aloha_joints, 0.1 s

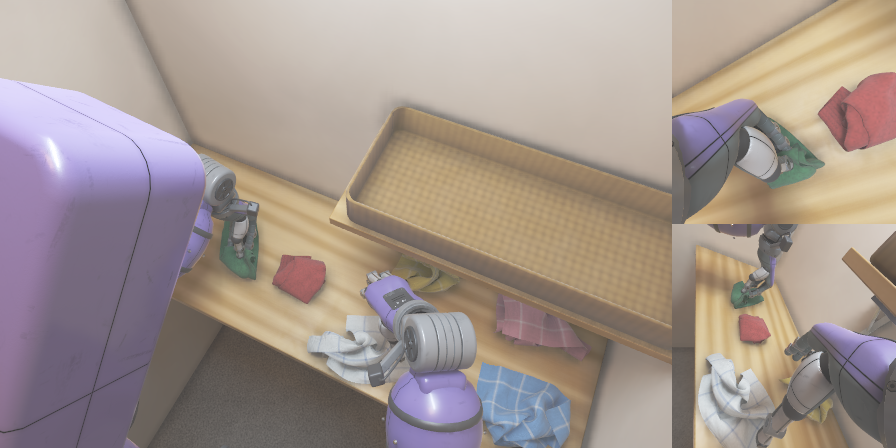R joints 23 20 -6 128 44 -97 -21, 380 -131 963, 0 0 -100, 65 76 0, 96, tips 15 -12 123, 21 106 124, 4 107 125, -13 107 122. L joints 36 12 -9 91 15 -106 19, 428 196 851, -54 -10 -83, -82 -13 55, 0, tips 15 -42 123, 21 -57 126, 6 -57 125, -13 -50 122. Torso joints 504. Base. Camera 132 -212 1748, 42 26 -87, 44 -90 -5
[0.627, 0.216, -0.153, 1.591, 0.263, -1.853, 0.331, 0.00, 0.015, -0.042, 0.123, 0.021, -0.057, 0.126, 0.006, -0.057, 0.125, -0.013, -0.050, 0.122, 0.404, 0.349, -0.102, 2.235, 0.767, -1.689, -0.360, 1.00, 0.015, -0.012, 0.123, 0.021, 0.106, 0.124, 0.004, 0.107, 0.125, -0.013, 0.107, 0.122, 0.504, 0.000, 0.000, 0.000]

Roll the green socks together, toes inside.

[0.714, 0.227, -0.180, 1.436, 0.310, -1.875, 0.376, 0.00, 0.022, -0.080, 0.099, 0.019, -0.029, 0.112, 0.005, -0.043, 0.118, -0.013, -0.050, 0.122, 0.403, 0.349, -0.102, 2.234, 0.767, -1.688, -0.360, 1.00, 0.015, -0.012, 0.123, 0.021, 0.106, 0.124, 0.004, 0.106, 0.125, -0.013, 0.107, 0.122, 0.504, 0.000, 0.000, 0.000]
